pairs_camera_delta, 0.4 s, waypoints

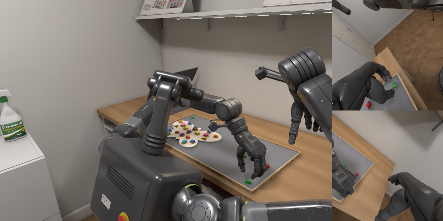R 370 60 663, 6 93 36, 77 -27 58, 96, tips 15 -12 123, 21 106 124, 4 106 125, -13 107 122, -28 104 102. L 281 208 828, 6 93 37, -62 -25 74, 28, tips 15 -25 124, 24 -68 125, 6 -68 125, -10 -41 63, -22 -40 58. Base. Camera 561, -6 -93 -36

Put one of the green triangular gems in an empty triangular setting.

R: position x=+0 y=+0 z=+0 | L: position x=+0 y=+7 z=+4 rotation rx=+0.0 ry=+0.0 rz=+0.1 grip=+1 thumb thumb_x=+0 thumb_y=+0 thumb_z=+0 index index_x=+0 index_y=+0 index_z=+0 middle middle_x=+0 middle_y=-1 middle_z=+0 ring ring_x=+0 ring_y=+0 ring_z=+3 little little_x=+0 little_y=+0 little_z=+1 | base forward=+0 left=+0 turn_left=+0.0
